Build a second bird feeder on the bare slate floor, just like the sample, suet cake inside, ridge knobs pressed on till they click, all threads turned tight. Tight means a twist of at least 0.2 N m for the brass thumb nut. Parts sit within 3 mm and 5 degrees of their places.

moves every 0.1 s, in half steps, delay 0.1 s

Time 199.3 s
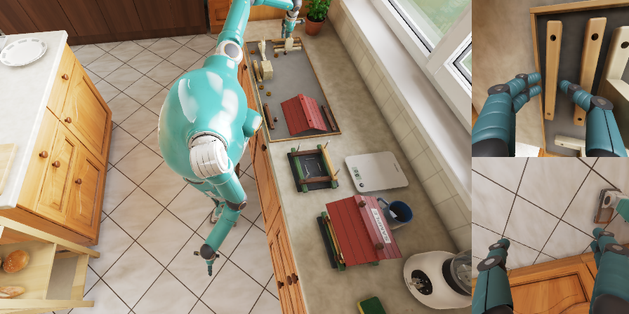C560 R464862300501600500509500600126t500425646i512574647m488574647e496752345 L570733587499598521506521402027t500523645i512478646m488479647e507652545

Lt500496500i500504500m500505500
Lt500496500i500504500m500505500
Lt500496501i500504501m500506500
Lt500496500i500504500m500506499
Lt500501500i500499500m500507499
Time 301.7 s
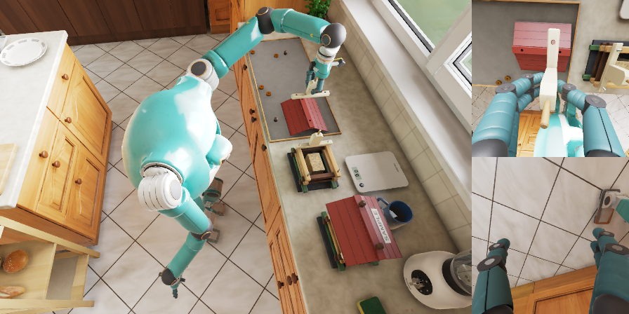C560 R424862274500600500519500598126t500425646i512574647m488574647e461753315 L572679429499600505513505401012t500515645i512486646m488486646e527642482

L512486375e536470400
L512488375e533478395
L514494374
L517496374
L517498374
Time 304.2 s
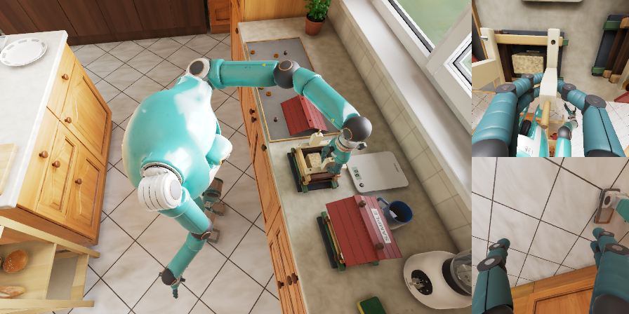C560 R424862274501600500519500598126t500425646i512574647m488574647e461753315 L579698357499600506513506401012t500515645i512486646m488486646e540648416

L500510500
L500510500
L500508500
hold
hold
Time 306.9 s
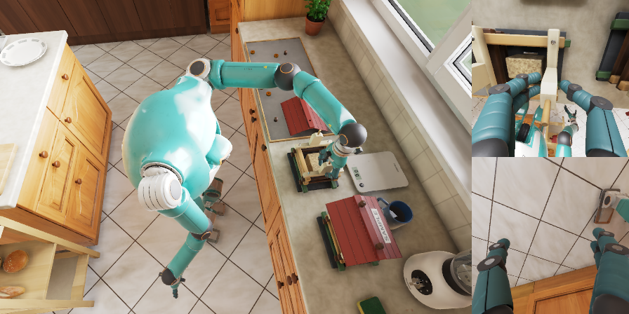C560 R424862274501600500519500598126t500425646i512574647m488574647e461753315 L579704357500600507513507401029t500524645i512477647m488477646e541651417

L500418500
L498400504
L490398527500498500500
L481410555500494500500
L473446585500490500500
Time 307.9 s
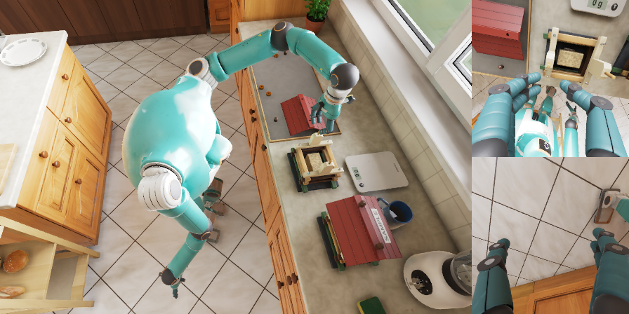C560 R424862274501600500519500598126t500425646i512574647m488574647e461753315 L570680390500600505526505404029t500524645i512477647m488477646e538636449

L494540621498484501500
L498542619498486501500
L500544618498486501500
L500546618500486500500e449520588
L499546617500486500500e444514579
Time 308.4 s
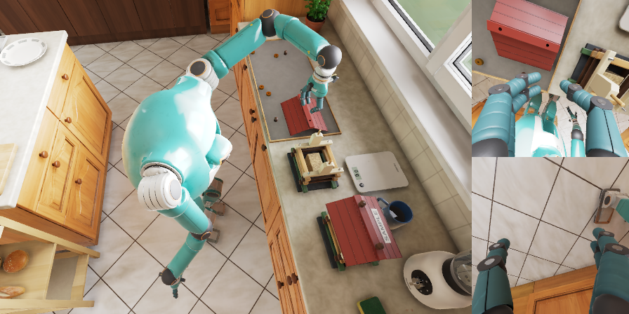C560 R424862274501600500519500598126t500425646i512574647m488574647e461753315 L570691423499600503539503408029t500524645i512477647m488477646e529642479

L496546616500486500500
L486550615498484501500
L472550611497484499500
L453552602499486498500
L435554591500486500500
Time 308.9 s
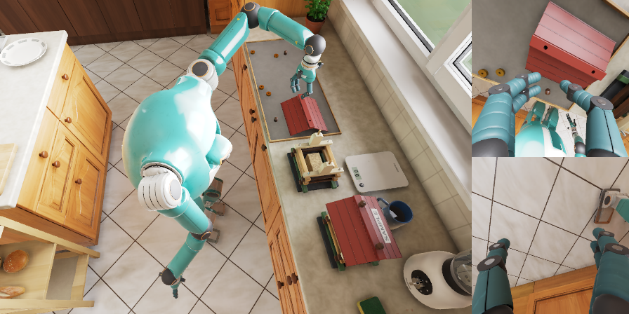C560 R424862274501600500519500598126t500425646i512574647m488574647e461753315 L566705454499600501552501415029t500524645i512477647m488477646e512647500

L422554580500486500500
L414554576499484498500
L418550569499486498500
L426546560498488501500
L442536548498492501500
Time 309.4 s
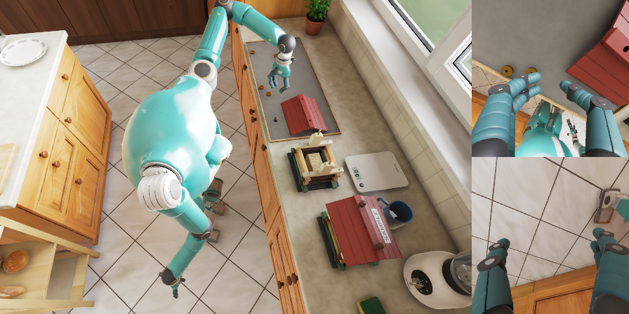C560 R424862274501600500519500598126t500425646i512574647m488574647e461753315 L545719475500600500563500422029t500524645i512477647m488477646e485647513

L457526537500494500500
L474514520
hold
L500500500
Le499508503
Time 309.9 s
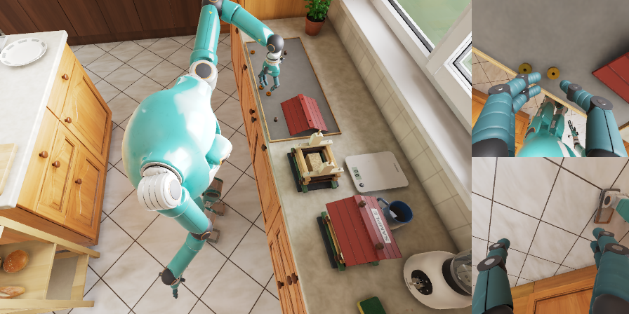C560 R424862274501600500519500598126t500425646i512574647m488574647e461753315 L537724481500600500566500424029t500524645i512477647m488477646e473646515

hold
hold
L503518501
L506536499
L508540498
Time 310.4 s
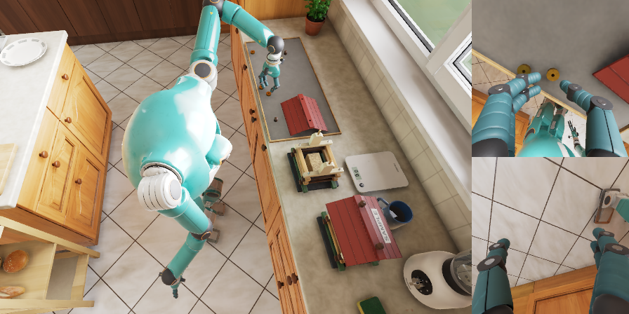C560 R424862274501600500519500598126t500425646i512574647m488574647e461753315 L537727481500600500565500424029t500524645i512477647m488477646e474647515

L503534498
L500526500
L500518500
L500510500
hold
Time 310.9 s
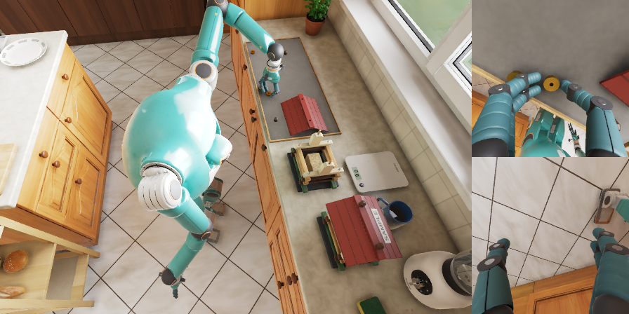C560 R424862274501600500519500598126t500425646i512574647m488574647e461753315 L538734481500600500565500424029t500524645i512477647m488477646e478647515

hold
Lt500496500i500504500m500504500
Lt500495500i500505500
Lt500495500i500505500m500504500
Lt500495500i500505500m500504500
Lt500499500i500505500m500504500
Li500501500m500504500
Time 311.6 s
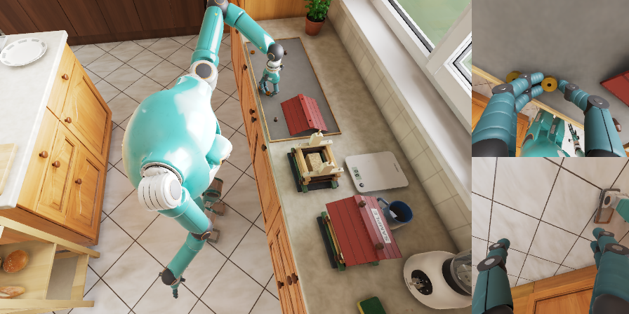C560 R424862274501600500519500598126t500425646i512574647m488574647e461753315 L538734481500600500565500424020t500519646i512481647m488482646e478648515

Lt500497499i500503499m500501500
L502502499t500492497i500505498m500503499
Lt500488496i500508497m500506498
Lt500488496i500509497m500507497
L500498500m500508497
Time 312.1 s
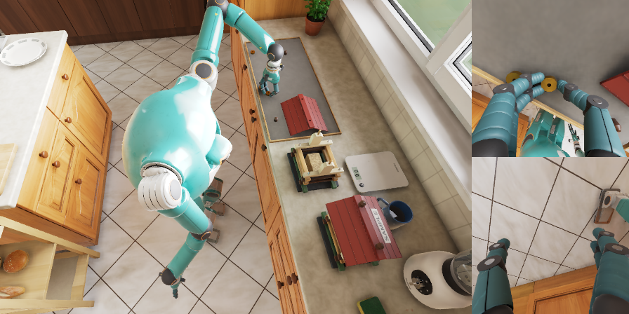C560 R424862274501600500519500598126t500425646i512574647m488574647e461753315 L538734481500600500565500424017t500517645i512483647m488483647e478648515

L503482498i500510497
L512464493
L535456477i500509497
L560458460500502500500
L584464446500504500500
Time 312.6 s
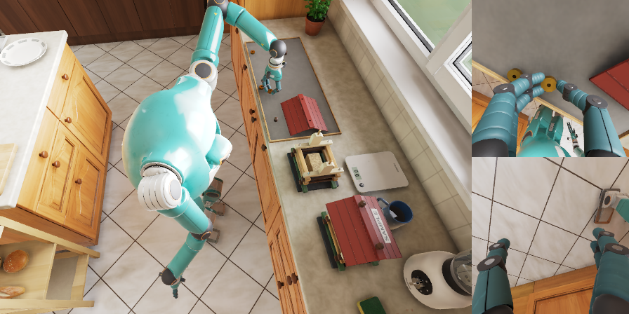C560 R424862274501600500519500598126t500425646i512574647m488574647e461753315 L542728479500600500565500424016t500517645i512483647m488483646e480647514

L596470435500506500500
L593472420500506500500
L581472409500506500500e602502449
L561470397500506500500
L544468389502506499500
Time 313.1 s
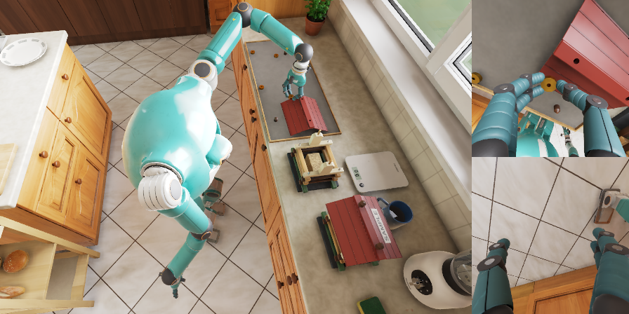C560 R424862274500600500519500598126t500425646i512574647m488574647e461753315 L565719459499600500562500421016t500517645i512483647m488483646e507650505

L532468384500506500500
L528466382499506498500
L525466381499504498500e566488422
L526466383500504500500e562484413
L535464385500506500500
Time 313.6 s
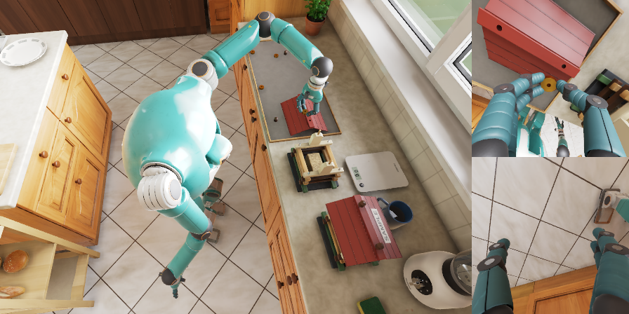C560 R424862274500600500519500598126t500425646i512574647m488574647e461753315 L574710427500600500558500418016t500517645i512483647m488483646e527649486

L542464390499506498500
L546468401499506498500
L546472413
L537480432500502500500
L527486452
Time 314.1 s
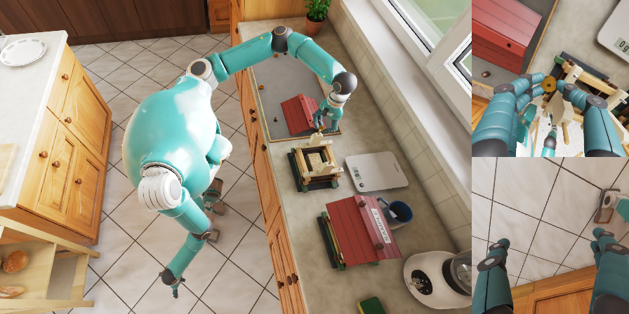C560 R424862274500600500519500598126t500425646i512574647m488574647e461753315 L584701399500600500554500416016t500517645i512483647m488483646e540647459

L515492478499502498500
L506498494
hold
hold
L500500500
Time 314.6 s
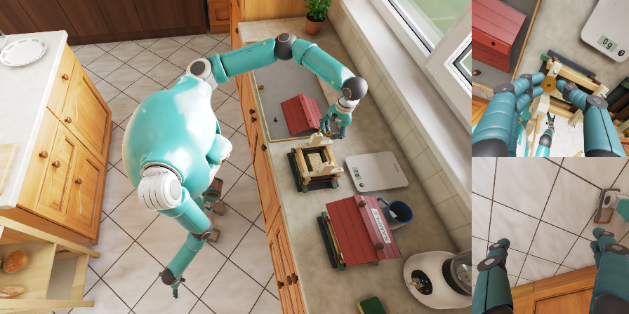C560 R424862274501600500519500598126t500425646i512574647m488574647e461753315 L588699393500600500553500415016t500517645i512483647m488483646e541647451

hold
L503506498
L509514495
L512520493503500501500
L512520493
L509516495
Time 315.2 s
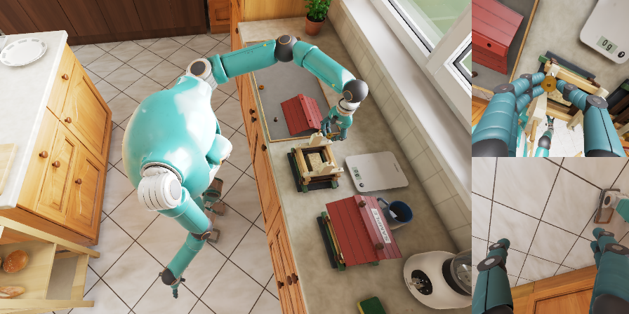C560 R424862274501600500519500598126t500425646i512574647m488574647e461753315 L589702392500600500553500415016t500517645i512483647m488483646e542648449

L503512498
L500508500
L500508500
L500508500
L499510498
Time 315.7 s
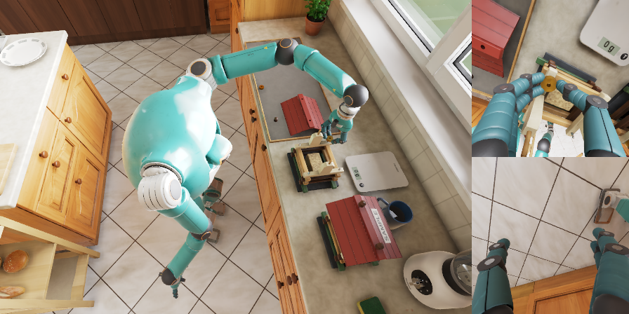C560 R424862274501600500519500598126t500425646i512574647m488574647e461753315 L590705391500600501553501415016t500517645i512483647m488483646e543650448

L500508500
Lm500509496
hold
hold
hold
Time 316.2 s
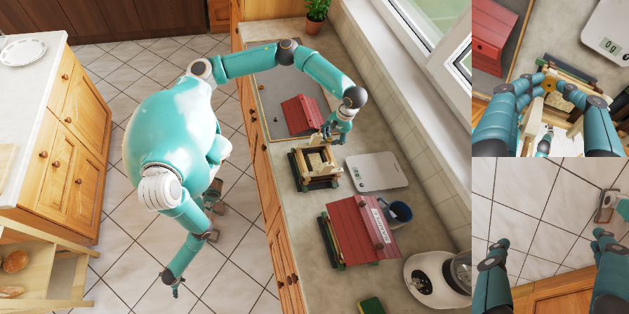C560 R424862274501600500519500598126t500425646i512574647m488574647e461753315 L590707391500600501553501415016t500517645i512483647m488483646e543651448

L500502500
L500504500500512500500
L500504500500534500500
L500502500500550500500
L500504500498556501500
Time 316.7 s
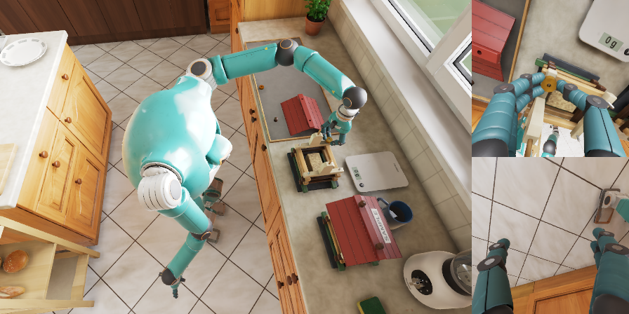C560 R424862274501600500519500598126t500425646i512574647m488574647e461753315 L590707391500600501543501409016t500517645i512483647m488484646e543651448

L500504500498544501500
L500504500500522500500
hold
hold
L500500500500500500500
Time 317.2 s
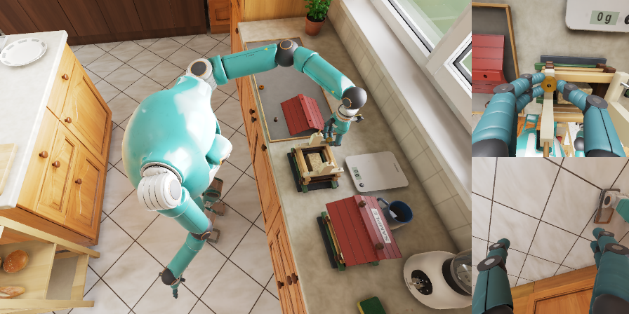C560 R424862274500600500519500598126t500425646i512574647m488574647e461753315 L590707391500600501513501401016t500517645i512484646m488484646e543652448

hold
hold
hold
L500500500m500508498
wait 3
Lt500490496
Lt500495498i500504499m500504499
Lt500501500i500499500m500499500
Lt500502500i500498500m500498500
Lt500502500i500497500m500497500
Lt500503500i500497500m500497500
hold
Lt500502500
hold
L511500510
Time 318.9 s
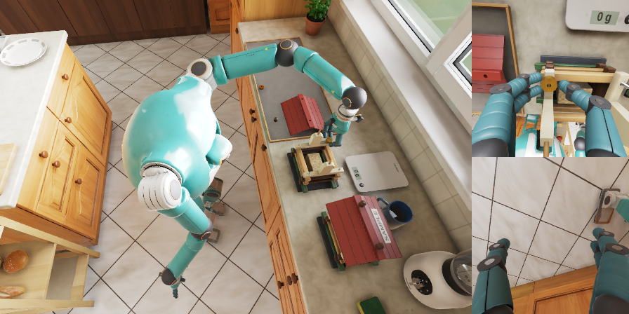C560 R424862274501600500519500598126t500425646i512574647m488574647e461753315 L590707391500600501513501401025t500522646i512479647m488479646e543652448

L526498524500498500500m500499500
L515500521
L487500505
L466500497
L453500502500500500500
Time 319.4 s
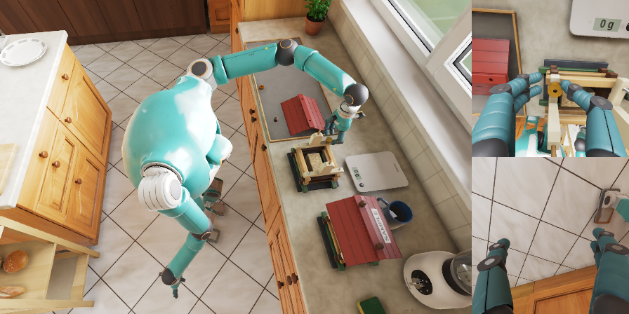C560 R424862274500600500519500598126t500425646i512574647m488574647e461753315 L592707393500600500514500401030t500526646i512479647m488479646e543652450

L463500492t500495499
L489502465t500494498
L512502458
L526500478t500499500
L533500497t500501500
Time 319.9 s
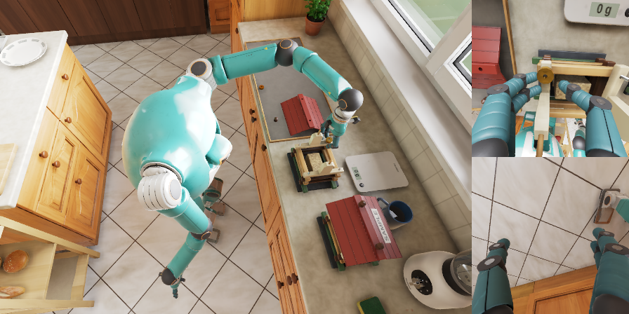C560 R424862274501600500519500598126t500425646i512574647m488574647e461753315 L588707388500600501514501401029t500521645i512471648m488478646e543652449

L534500503i500510498
L534500503t500501500i500510497
L535502500i500507498m500506499
L521502513i500501500m500510499
L499500533i500498501m500511499
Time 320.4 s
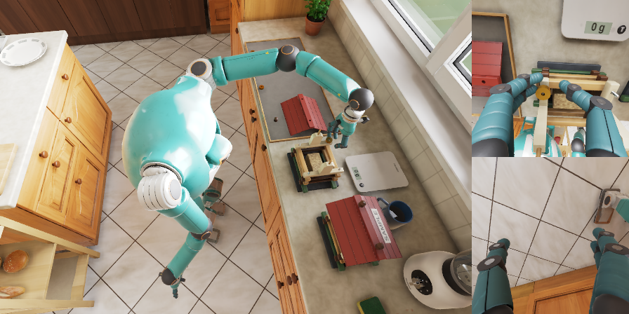C560 R424862274500600500519500598126t500425646i512574647m488574647e461753315 L596707389500600501514501401029t500522645i512481646m488472648e544653443

L480498533m500510498
L468500512m500502499
L461502500m500498500
L453502502t500498500
L464500491t500495499
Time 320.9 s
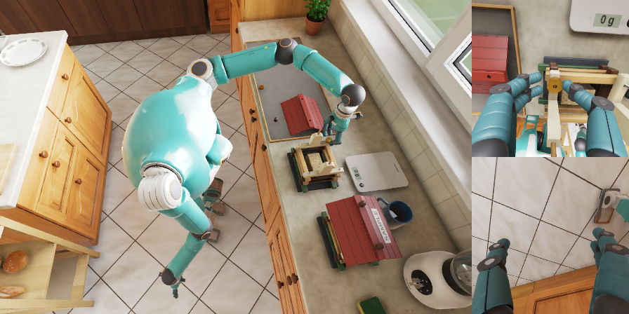C560 R424862274500600500519500598126t500425646i512574647m488574647e461753315 L589707393501600500514500401030t500527646i512479647m488480646e543652452

L489500465t500494499
L512502458m500499500
L527502479t500499500
L533500497t500501500
L534502503t500501500i500510498
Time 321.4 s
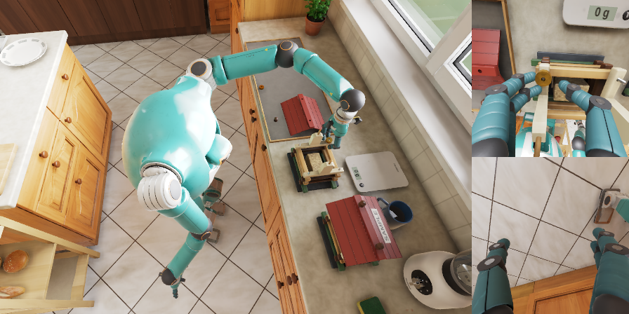C560 R424862274501600500519500598126t500425646i512574647m488574647e461753315 L589707388500600501514501401030t500522645i512471648m488479646e543653447

L534502503i500510498
L536502502i500508498m500506499
L523502512i500501499m500509498
L499500533i500498500m500511498
L479498535i500497501m500510498
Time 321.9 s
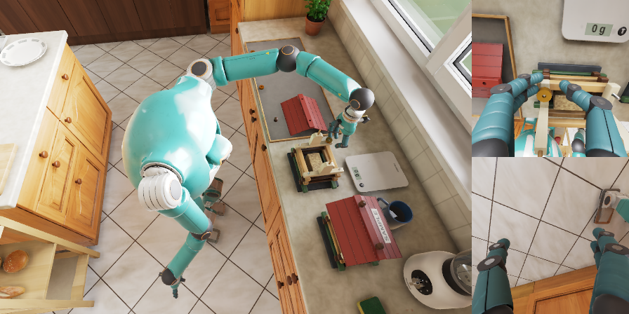C560 R424862274500600500519500598126t500425646i512574647m488574647e461753315 L596708391500600501514501401027t500523645i512481646m488476647e544654443

L468500512m500502500
L461502497m500498500
L453502502m500497501
L465500492t500495499e495490512
L489500465t500494499e503494470
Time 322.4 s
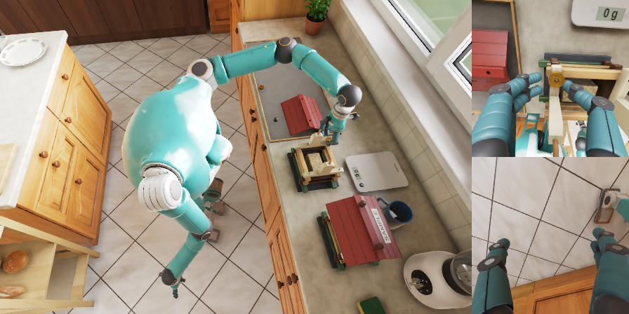C560 R424862274501600500519500598126t500425646i512574647m488574647e461753315 L587708393501600500514500401030t500527646i512478647m488479646e543653453

L512500458e508500454
L527500479t500499500
L533502497t500501500i500506499
L534500503i500510498
L534500503i500510497
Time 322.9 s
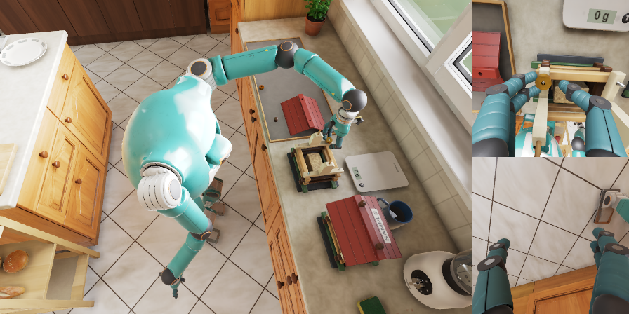C560 R424862274501600500519500598126t500425646i512574647m488574647e461753315 L590708389499600501514501401031t500522645i512473648m488475647e544652446

L538500501i500508498
L523502512i500501500m500509498
L499502533i500498501m500511497
L479500535m500510497
L468498512m500502499
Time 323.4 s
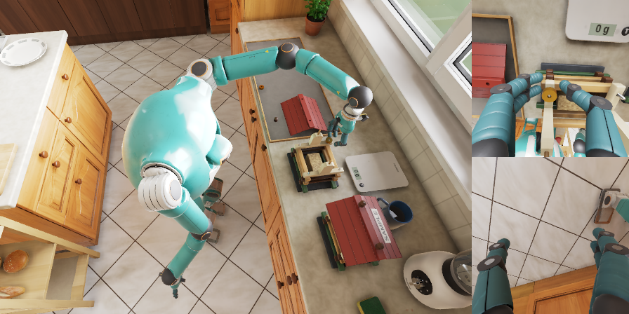C560 R424862274501600500519500598126t500425646i512574647m488574647e461753315 L595708393500600500514500401025t500523645i512480646m488480646e544653446

L461500497m500498501
L454502501i500499500
L465500492t500495499
L489500465t500494499
L512502458m500499500
